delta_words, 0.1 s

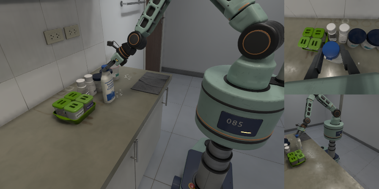R -198 342 811, -76 64 4, 6 0 100, 39. Camera 537, 0 52 85, 100 0 0

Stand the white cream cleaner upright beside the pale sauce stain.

R right 2 up 1 away 3 tipaway 0 close 10
